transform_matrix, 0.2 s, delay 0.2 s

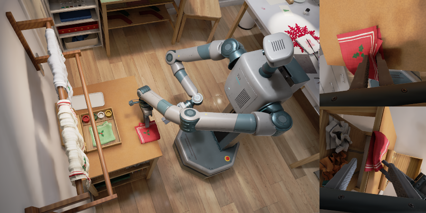R 477 -98 32, 91 18 -38, 37 7 93, 79. L 602 -110 31, 1 40 -92, -2 -92 -40, 18. Base. Camera 899 432 1448, -26 -40 -88, -93 34 13
right matrix: -0.197 0.371 0.908 0.477 0.980 0.074 0.182 -0.098 0.001 0.926 -0.378 0.032; gripper: 0.079
left matrix: 1.000 -0.015 0.009 0.602 -0.017 -0.917 0.398 -0.110 0.002 -0.398 -0.917 0.031; gripper: 0.018
base: 0.000 0.000 0.000

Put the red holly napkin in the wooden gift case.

right matrix: -0.197 0.371 0.908 0.477 0.980 0.075 0.182 -0.098 -0.001 0.926 -0.379 0.032
left matrix: 1.000 -0.015 0.007 0.602 -0.016 -0.945 0.326 -0.135 0.002 -0.326 -0.945 0.040; gripper: 0.021
